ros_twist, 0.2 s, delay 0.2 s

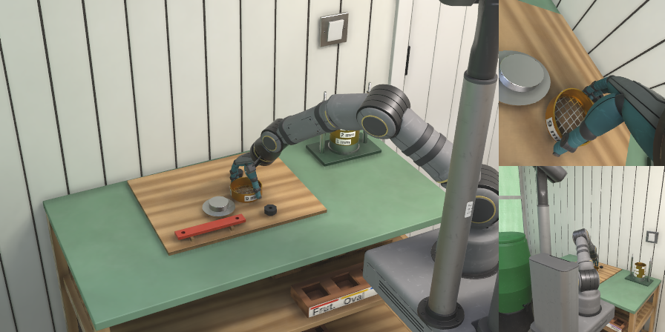R 542 302 34, 0 0 -100, 97 26 0, 80, tips 13 -11 103, 18 82 105, 3 81 105. Base. Camera -918 964 1096, 77 -36 -53, -42 -91 -1

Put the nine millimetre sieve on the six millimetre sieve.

twist: {linear: {x: 0.003, y: -0.001, z: 0.014}, angular: {x: 0.00, y: 0.00, z: 0.00}}
gripper: {position: 0.061}
thumb: {thumb_x: 0.000, thumb_y: 0.024, thumb_z: 0.001}
index: {index_x: 0.000, index_y: -0.015, index_z: 0.001}
middle: {middle_x: 0.000, middle_y: -0.018, middle_z: 0.001}
cmd_vel: {linear: {x: 0.000, y: 0.000}, angular: {z: 0.00}}
